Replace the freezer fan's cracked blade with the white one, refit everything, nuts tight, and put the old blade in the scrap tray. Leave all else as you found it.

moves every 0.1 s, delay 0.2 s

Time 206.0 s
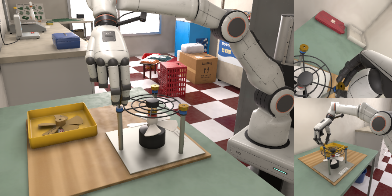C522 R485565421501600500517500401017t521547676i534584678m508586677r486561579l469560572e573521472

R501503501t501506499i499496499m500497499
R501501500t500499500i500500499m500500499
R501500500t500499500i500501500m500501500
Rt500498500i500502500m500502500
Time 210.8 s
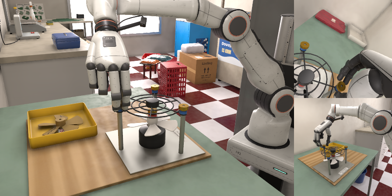C522 R484568421501600500517500401030t522541676i534592678m509592678r486557592l470556583e573520473

R501498501500498500500l500500501
R501498501500490500500
R500499501500482500500
R500501500500479500500
R501500500501479499500t500502500i500499500m500499500
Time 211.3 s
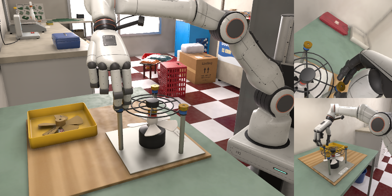C522 R485567421501600500527500404030t522541677i534592678m509592678r486557594l469556585e571522472

R502500500501485499500t500506500i500495500m500494500
R502501499500493499500m500490500
Rt500505500i500495500m500495500
R502500501501501499500t500501500i500495500m500501500
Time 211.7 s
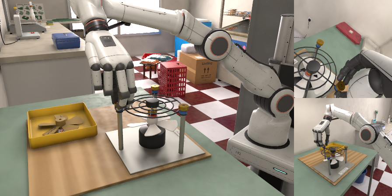C522 R484568421500600500550500413024t522544677i534589678m509589678r486557594l469556585e559535468

R501500501t500504499i499499500m500497499
Rt502520494i498493497m499489496r500501497l501500498
R501500501500506500500t503531489i497488495m499483493r500500496l501501496
R501499501500514500500t502527491i498489496m499485494r500500496
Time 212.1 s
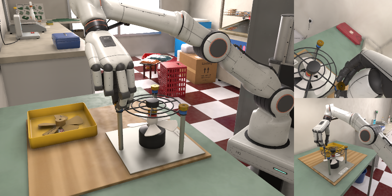C522 R484568421501600500550500413020t521546677i534586678m509588678r486557594l469556585e558537468

R502499501500522501500t503528490i498488496m499484493r500500496l501501496
R502499500500528501500t504531488i498487495m499482492r500500496l501501497
R502498500499532501500t504535486i498485494m499480491r500500496l501501497
R502498500499535502500r500501496l500501497
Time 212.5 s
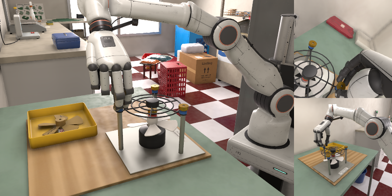C522 R485568421502600501528500404017t521548676i533584677m508587678r486557588l470557580e566527471

R502498500500538502500i497486495r499501496l500500497
R502498500500538502500t505533487m500482492r499501496l500500497
R502498500499537502500t506532487r499501497l500501497
R502498500500536502500
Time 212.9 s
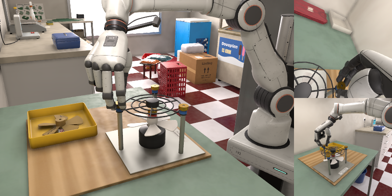C522 R485568421503600501476502403015t520549676i534584677m508586678r486558583l470558576e585512475

R502498500500534502500t505530489i497487496m499483493r500502498l500501498
R502498499500531502500
R502498499501530502500t505529489r500502499
R501499499501530501500t505528490i497487495m500484493
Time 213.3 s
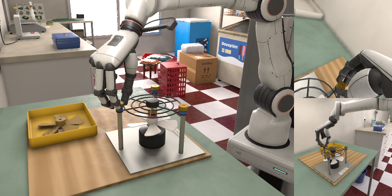C522 R485568421502600500431501428015t520549676i534585677m508586678r486559580l469559573e601505477

R501499499501529501500t505526490i497488495m500485493
R501499500501529501500t505526491i498488496
R501499499501529501500
R501499499501530500500t505528490i497487496m499484493
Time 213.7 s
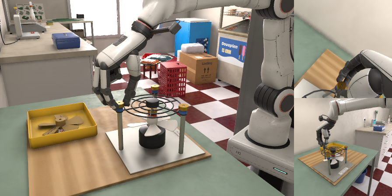C522 R485568421502600500407501464016t520549676i534585677m508586678r486560580l469559572e609503477

R500499499501533500500
R500499499501535500500
R500499500501538500500
R500499500502542500500t506527491i498488496m500485494
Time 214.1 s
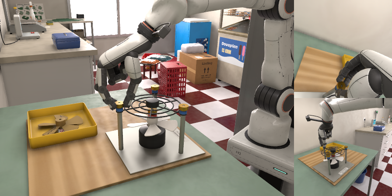C522 R485568421501600499401501511015t520549676i534584677m508586678r486560580l469559572e609503474

R500499500502542500500
R500499500501539499500
R500499501501533499500t508525491i497490496
R500499501501528499500t509524492m500486494
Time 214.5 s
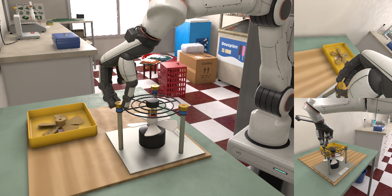C522 R485568420499600499424500565015t518549676i535583677m508586678r486560580l469559572e600508464

R501499501501518499500t510522493i497492497
R501499502501508499500
Rt511522493
hold
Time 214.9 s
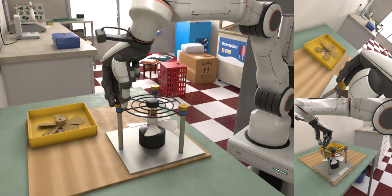C522 R484568420499600500450500586015t516549676i534583677m508586678r486560580l469559572e590515455

Rt511521493m500487494
Rt505510498i499496499m500494498
R501499502500500500500t499500500i500501500m499500500
Rt500499500m500501500
Rt501499500i500502500m500502500
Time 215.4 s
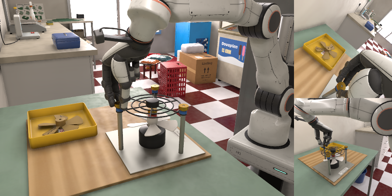C522 R484568420500600501450499587016t516548676i534583677m509587679r486560580l469559572e589515455

R501496501500501500500t501499500i500502500m500502500
R501490501t501501500i499500500m500500499
R502480501t501495500i499505500m500505500r500499502l500499502
R502469502500497500500t503489500i499512500m500510500r500498506
